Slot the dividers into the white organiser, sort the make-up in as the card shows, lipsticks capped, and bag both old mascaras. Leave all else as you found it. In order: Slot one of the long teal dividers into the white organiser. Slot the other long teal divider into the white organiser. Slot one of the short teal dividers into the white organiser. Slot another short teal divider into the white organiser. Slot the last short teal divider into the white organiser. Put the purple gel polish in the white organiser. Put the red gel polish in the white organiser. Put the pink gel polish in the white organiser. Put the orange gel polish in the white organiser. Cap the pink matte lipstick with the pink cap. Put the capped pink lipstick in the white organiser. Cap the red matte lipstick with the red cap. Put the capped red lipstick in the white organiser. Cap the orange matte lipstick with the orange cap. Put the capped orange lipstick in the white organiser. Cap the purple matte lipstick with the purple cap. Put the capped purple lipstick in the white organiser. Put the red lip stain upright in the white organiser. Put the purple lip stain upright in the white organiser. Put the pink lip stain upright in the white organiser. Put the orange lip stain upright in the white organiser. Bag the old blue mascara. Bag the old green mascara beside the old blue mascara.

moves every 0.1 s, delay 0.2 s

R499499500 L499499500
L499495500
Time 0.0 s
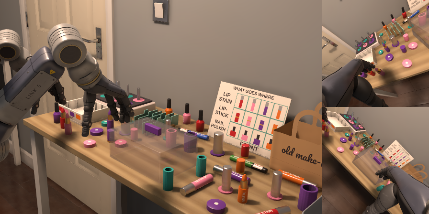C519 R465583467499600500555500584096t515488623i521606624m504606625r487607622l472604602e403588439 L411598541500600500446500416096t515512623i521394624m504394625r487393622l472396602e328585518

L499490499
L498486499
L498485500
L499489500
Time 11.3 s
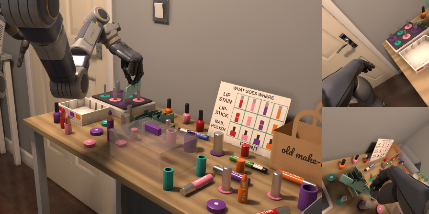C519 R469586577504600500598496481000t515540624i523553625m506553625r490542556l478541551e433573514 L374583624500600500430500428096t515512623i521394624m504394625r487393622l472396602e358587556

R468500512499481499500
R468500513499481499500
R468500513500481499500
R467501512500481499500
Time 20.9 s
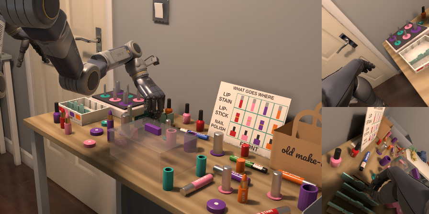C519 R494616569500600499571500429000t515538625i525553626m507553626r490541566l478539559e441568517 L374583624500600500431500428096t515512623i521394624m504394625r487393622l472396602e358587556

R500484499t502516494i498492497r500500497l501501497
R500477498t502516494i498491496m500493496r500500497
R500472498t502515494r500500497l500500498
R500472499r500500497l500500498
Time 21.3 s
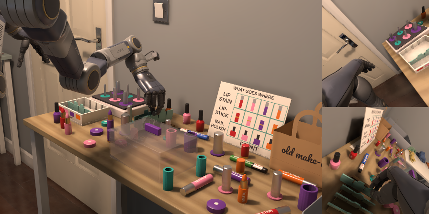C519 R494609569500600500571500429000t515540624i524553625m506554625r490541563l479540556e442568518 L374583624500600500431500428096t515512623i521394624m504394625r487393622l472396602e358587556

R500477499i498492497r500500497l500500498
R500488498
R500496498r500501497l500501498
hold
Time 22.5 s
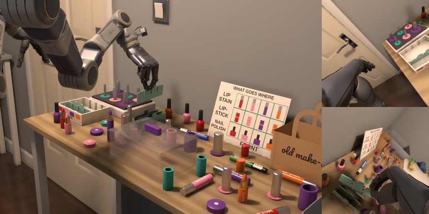C519 R485589574501600500584499446000t515540624i524553625m507554625r490542556l478542551e439567519 L374583624500600500431500428096t515512623i521394624m504394625r487393622l472396602e358587556

R473496513500481499500
R473497513500481499500
R473497514500481499500
R472498514500481499500
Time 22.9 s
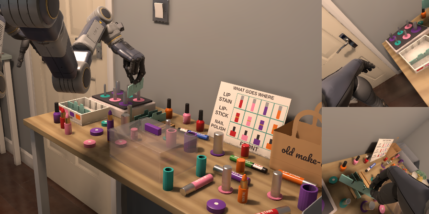C519 R472586581504600499597496477000t515540624i524553625m507554625r490542556l478542551e435569518 L374583624500600500431500428096t515512623i521394624m504394625r487393622l472396602e358587556

R473499513500481499500
R473499513500481499500
R473500513500481499500
R473500514500481499500
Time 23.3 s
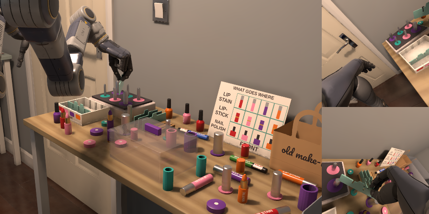C519 R461586587505600500600495502000t515540624i524553625m507554625r490542556l478542551e431571516 L374583624500600500431500428096t515512623i521394624m504394625r487393622l472396602e358587556

R473501514500481499500
R473502513500481499500
R473504513500481499500
R473506513500481499500
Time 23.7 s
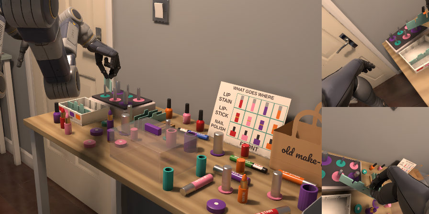C519 R447587595507600501594493535000t515540624i524553625m507554625r490542556l478542551e429572515 L374583624500600500431500428096t515512623i521394624m504394625r487393622l472396602e358587556

R473509513500481499500
R474514513500482499500
R476520512500483499500
R484523508500488499500
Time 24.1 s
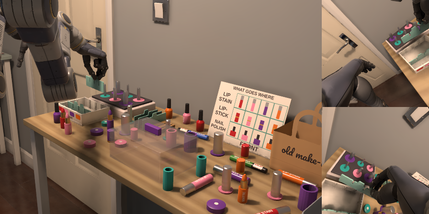C519 R436593601509600502580492560000t515540624i524553625m507554625r490542556l478542551e427573513 L374583624500600500431500428096t515512623i521394624m504394625r487393622l472396602e358587556

R492520503500494500500
R497512500
hold
hold
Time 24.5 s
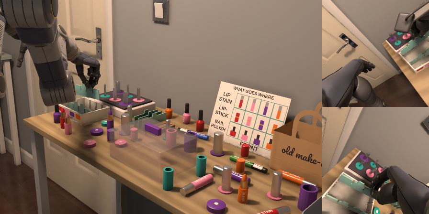C519 R432600603509600503574492566000t515540624i524553625m507554625r490542556l478542551e427575511 L374583624500600500431500428096t515512623i521394624m504394625r487393622l472396602e358587556

hold
hold
R500504499
R500509499501499500500
R500509498
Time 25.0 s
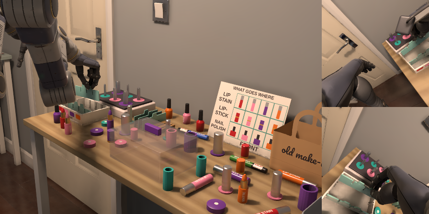C519 R432600603509600503574492566000t515540624i524553625m507554625r490542556l478542551e427575511 L374583624500600500431500428096t515512623i521394624m504394625r487393622l472396602e358587556

R500506498
R500505499
R500504499
R499503500
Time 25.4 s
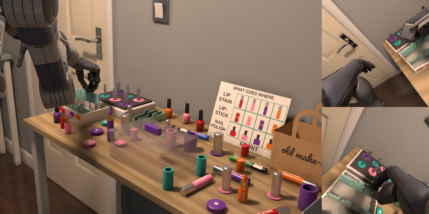C519 R432604603509600504574491567000t515540624i524553625m507554625r490542556l478542551e427576509 L374583624500600500431500428096t515512623i521394624m504394625r487393622l472396602e358587556

R499502500501500501500
R500501499502500502500
R502503497503501503500
R502504496504500504500
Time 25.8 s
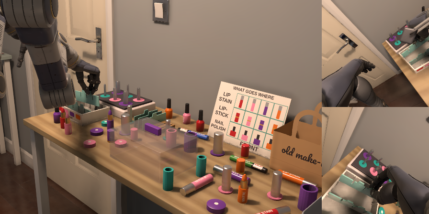C519 R432606603507600505574491567000t515540624i524553625m507554625r490542556l478542551e427577508 L374583624500600500431500428096t515512623i521394624m504394625r487393622l472396602e358587556

R502505496504500504500
R501505497
R500505499
R500503499
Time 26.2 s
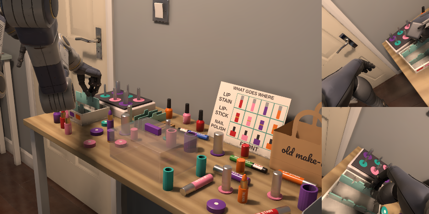C519 R433608602503600509575492566000t515540624i524553625m507554625r490542556l478542551e428579505 L374583624500600500431500428096t515512623i521394624m504394625r487393622l472396602e358587556

Rt501514495i498491497m499493497r499501500
hold
hold
R500504499
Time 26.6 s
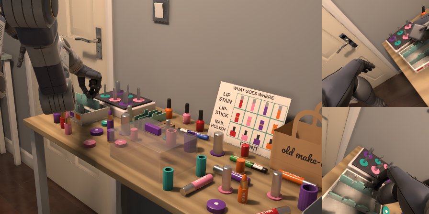C519 R433609602503600509575492566000t515540624i524553626m507554625r490542556l478542551e428579505 L374583624500600500431500428096t515512623i521394624m504394625r487393622l472396602e358587556

R500509498
R500512498
R500512499
R500510499
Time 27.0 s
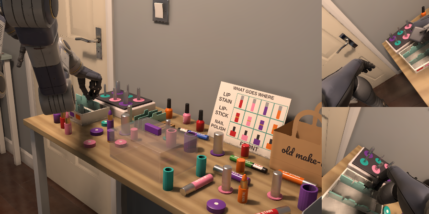C519 R433612602503600509575492566000t515540624i525552626m507553625r490543556l478542551e428579504 L374583624500600500431500428096t515512623i521394624m504394625r487393622l472396602e358587556

R500507498t501511496i498494497m499495498
R500504498t500504499i499498499m500498499
Rt500499500i500501500m500501500
Rt500498500i500502500m500502500
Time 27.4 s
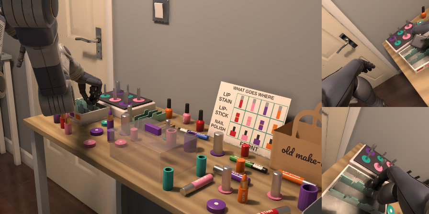C519 R433616602503600509575492566000t515540624i524552625m507553625r490543556l478542551e428580503 L374583624500600500431500428096t515512623i521394624m504394625r487393622l472396602e358587556

Rt500497500i500503500m500503500
R500500499t500496500i500504500m500504500
Rt500495500i500506500m500505500r500500503l500498504
Rt500497500r500499504l500499503
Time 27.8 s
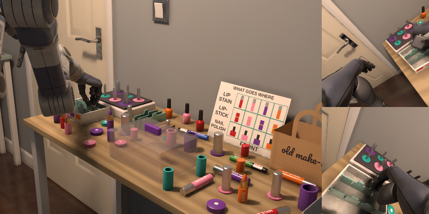C519 R433616602503600509575492566004t515537624i524555625m507556625r490543556l478542551e428580503 L374583624500600500431500428096t515512623i521394624m504394625r487393622l472396602e358587556

R500497499i499503500r500498507l501498506
R502489498500498500500r500499504l501500503
R504479497500496500500r500501504l500500503
R511473495500491499500r500500502l500500502
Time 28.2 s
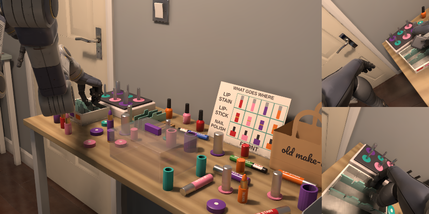C519 R433615602503600509574492566012t515533624i524560626m507560625r490541561l478540555e428580503 L374583624500600500431500428096t515512623i521394624m504394625r487393622l472396602e358587556

R518472493500486499500r500500502
R521478492499483500500
R521485492499481499500r500499501l501500501
R521490492499481499500r500499501
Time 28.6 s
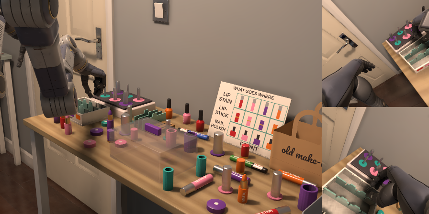C519 R438604601502600509563492577012t515533624i524560626m507560625r490541564l478540558e432581501 L374583624500600500431500428096t515512623i521394624m504394625r487393622l472396602e358587556

R521492491499481499500
R521495491499481499500r500500501l500499501
R521497492499482499500r500500501
R521497492499482499500
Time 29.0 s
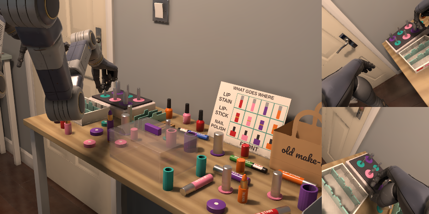C519 R447600597500600508538493592012t515533624i524560626m507560625r490540565l479540559e437582497 L374583624500600500430500428096t515512623i521394624m504394625r487393622l472396602e358587556

R521498492499481499500
R521499492499481499500
R521499491499481499500
R521499491499481500500
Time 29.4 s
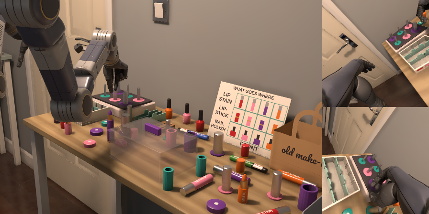C519 R457600594500600506510494599012t515533624i524560626m507560625r490540566l478539560e442582496 L374583624500600500431500428096t515512623i521394624m504394625r487393622l472396602e358587556

R521500492499482500500
R521500492499482499500
R521500492499481499500
R521500492499481499500
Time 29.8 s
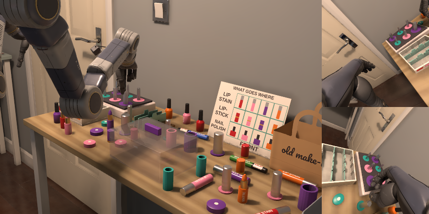C519 R466600591499600504482496598012t515533624i524560626m507560625r490540566l478539560e449579499 L374583624500600500431500428096t515512623i521394624m504394625r487393622l472396602e358587556

R521501491499482499500
R521502491499482499500
R520503492499481499500
R520504493499482499500
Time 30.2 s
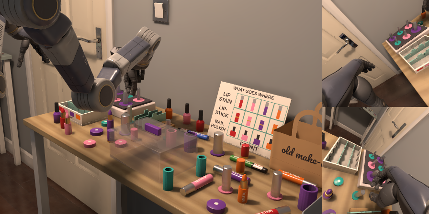C519 R475600588499600502455497589012t515533624i524560626m507560625r490540566l478539560e457574502 L374583624500600500431500428096t515512623i521394624m504394625r487393622l472396602e358587556

R519506493499483499500
R514508494499487499500
R509509495499492499500
R503506497500496500500
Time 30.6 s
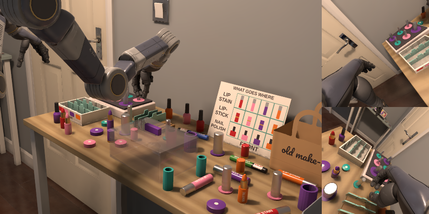C519 R484603585500600501433499575012t515533624i524560626m507560625r490540566l478539560e464567506 L374583624500600500431500428096t515512623i521394624m504394625r487393622l472396602e358587556

hold
R500499499
hold
R500501499
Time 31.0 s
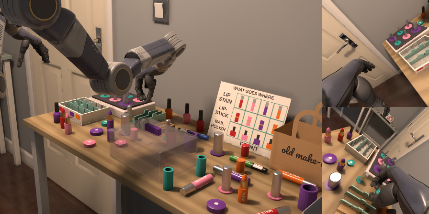C519 R486605585500600500429499571012t515533624i524560626m507560625r490540566l478539560e465566506 L374583624500600500431500428096t515512623i521394624m504394625r487393622l472396602e358587556

R499511500
R499522501
R499525501
R499521500t500504500i500495500m500496500
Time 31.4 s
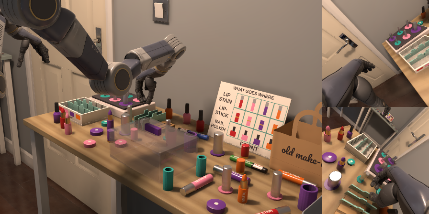C519 R486610585500600500430500571012t515533624i524560626m507560625r490540566l478539560e464566507 L374583624500600500431500428096t515512623i521394624m504394625r487393622l472396602e358587556

R500512498m500495500
R501504497t500504500i500494500m500495500
R502500497t500504500i500494500m500495500
R501499498t500504500i500495500m500495500
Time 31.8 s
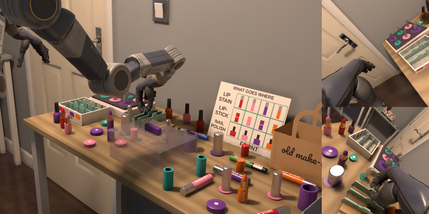C519 R486616585500600500429499571004t515537624i524556626m507556625r490540566l478539560e464567506 L374583624500600500431500428096t515512623i521394624m504394625r487393622l472396602e358587556

R500496499t500504500m500495500
R499494499t501505498i499496498m499498498r500500499l501500499
R499490499t502512495i498494497m499496497r500500497l501501498
R499485498t502518492i498492496m499494495l501500497
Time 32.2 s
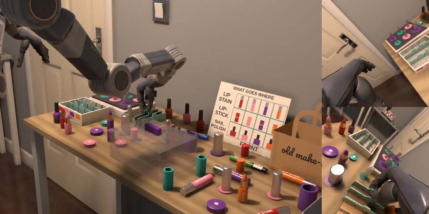C519 R486615585500600500430499571000t515538625i524552626m507553626r490540566l478539560e464567506 L374583624500600500431500428096t515512623i521394624m504394625r487393622l472396602e358587556

R500478498t502516494r500500497l501500497
R500472499m499492496r500500497l501500497
R500471499i498491497r500500497
R499475499r500500497l500500498
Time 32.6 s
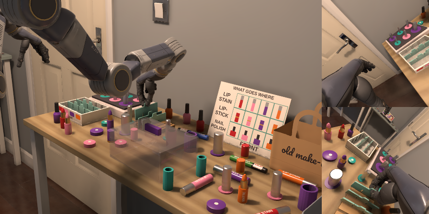C519 R486606585500600500430500571000t515540624i524552625m506553625r490540562l479539556e465566506 L374583624500600500431500428096t515512623i521394624m504394625r487393622l472396602e358587556

R499486499r500500497l500500498
hold
R500499499t502516494m500493497r500501497l500501498
hold
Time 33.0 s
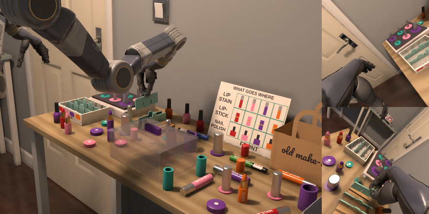C519 R486600585500600500430500571000t515539624i524551626m506553625r490540559l479539553e465565507 L374583624500600500431500428096t515512623i521394624m504394625r487393622l472396602e358587556

R499498499
R496490499r500501499l500501499
R491482500
R477478503501500499500
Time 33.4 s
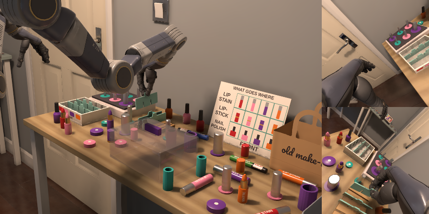C519 R485598585500600500430499571000t515539624i524551626m507553625r490541557l478540552e465565507 L374583624500600500431500428096t515512623i521394624m504394625r487393622l472396602e358587556

R463480505503501499500m499492496r499501499l500501499
R454486507504502500500
R450492507503502500500
R448497508503502500500
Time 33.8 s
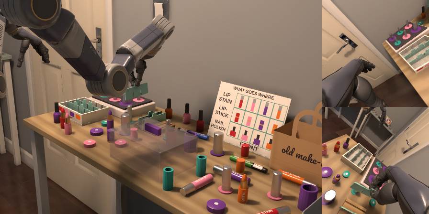C519 R471590587501600504431498572000t515539624i524551626m507553625r490542556l478542551e460569507 L374583624500600500431500428096t515512623i521394624m504394625r487393622l472396602e358587556

R449500508504502500500
R450502508504502500500
R450506507504502500500
R454513506504501500500
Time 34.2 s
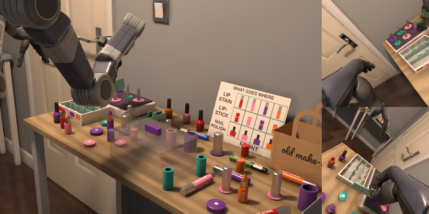C519 R449590591502600509433494574000t515539624i524551626m507553625r490542556l478542551e450575505 L374583624500600500431500428096t515512623i521394624m504394625r487393622l472396602e358587556

R461519505503501500500
R475521503502501500500
R489519501
R497511499
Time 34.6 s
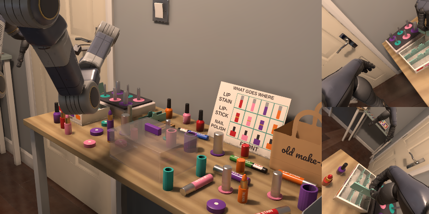C519 R432597594502599513434492575000t515539624i524551626m507553625r490542556l478542551e443579501 L374583624500600500431500428096t515512623i521394624m504394625r487393622l472396602e358587556

hold
hold
R500499499
R500500499
R500504500502501500500
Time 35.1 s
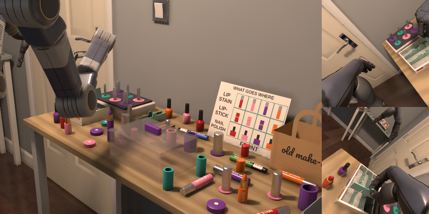C519 R431601594502599513434491575000t515539624i524551626m507553625r490542556l478542551e442580499 L374583624500600500431500428096t515512623i521394624m504394625r487393622l472396602e358587556

R500508500503502499500
R500509500502502499500
R499507499501501500500
R500505499t503516494i497492496r500501500
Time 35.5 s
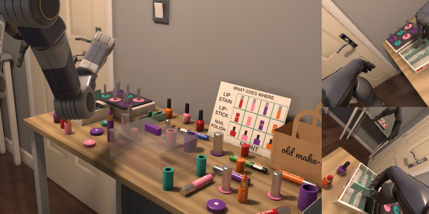C519 R431603595503599516436490576000t515539624i524551626m507553625r490542556l478542551e441581497 L374583624500600500431500428096t515512623i521394624m504394625r487393622l472396602e358587556

R500504499
R499502498
R499501497499500501500
R500502498497500503500
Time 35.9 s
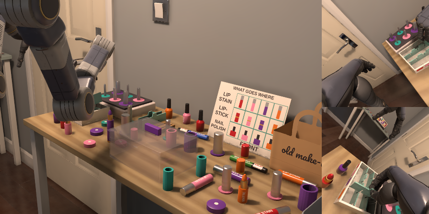C519 R431606595503599516436489576000t515539624i524552625m507553625r490543556l478542551e441582497 L374583624500600500431500428096t515512623i521394624m504394625r487393622l472396602e358587556

R502503501496500505500
R503503502495500505500
R503504502495500505500
R502504501
